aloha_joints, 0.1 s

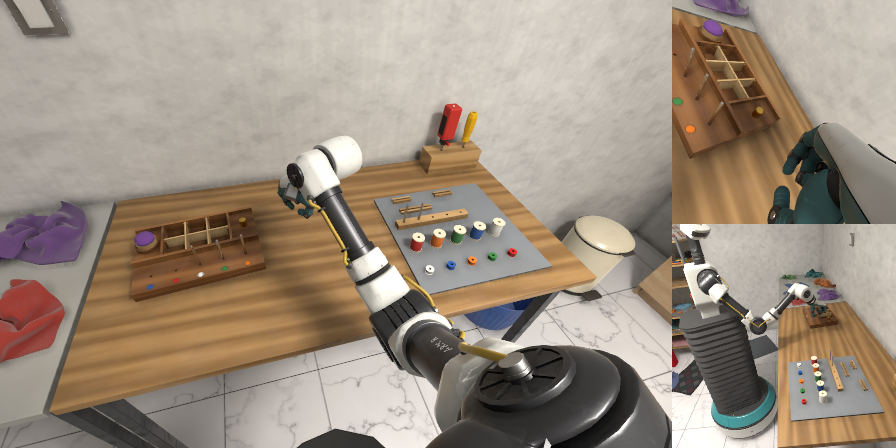R joints 32 20 96 27 -86 -10, 578 -327 937, 4 -2 -100, 97 22 4, 5, tips 17 32 106, 18 62 108, 7 44 74, -10 40 66, -21 39 59. Torso joints 348. Base. Head -37 43. Camera 76 -54 1452, 56 -44 -70, -60 -80 2
[0.554, 0.357, 1.670, 0.470, -1.503, -0.167, 0.06, 0.017, 0.032, 0.106, 0.018, 0.062, 0.108, 0.007, 0.044, 0.074, -0.010, 0.040, 0.066, -0.021, 0.039, 0.059, 0.348, 0.000, 0.000, 0.000, -0.643, 0.743]

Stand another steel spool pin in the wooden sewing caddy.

[0.489, 0.501, 1.681, 0.551, -1.446, -0.071, 0.06, 0.017, 0.032, 0.106, 0.018, 0.062, 0.108, 0.006, 0.043, 0.074, -0.010, 0.041, 0.065, -0.021, 0.039, 0.059, 0.348, 0.000, 0.000, 0.000, -0.641, 0.743]
